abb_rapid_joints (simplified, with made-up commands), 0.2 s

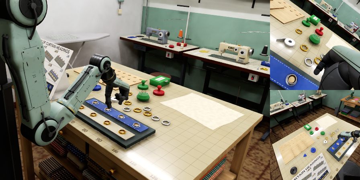R joints -66 -1 129 -2 -91 8, 247 419 82, -5 3 -100, 52 86 0, 30, tips 20 22 148, 19 90 150, 8 52 90, -14 48 80. Torso joints 704. Base. Camera 540 -622 595, -18 91 -37, 97 22 7
MoveAbsJ [-66.2,-1.0,128.8,-1.9,-90.7,7.7], v10, fine, tool0;
g_MoveTo 30.2;
Set_thumb [19.6,21.8,148.3];
Set_index [19.5,90.2,149.8];
Set_middle [8.3,52.0,89.7];
Set_ring [-13.9,48.0,79.6];
Set_torso [703.9];
Set_base [0.0,0.0,0.0];

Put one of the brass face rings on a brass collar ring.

MoveAbsJ [-66.2,-0.6,129.0,-1.9,-91.5,7.6], v20, fine, tool0;
g_MoveTo 30.0;
Set_thumb [19.6,21.6,148.3];
Set_index [19.6,90.6,149.7];
Set_middle [8.3,52.1,89.9];
Set_ring [-13.8,48.5,79.3];
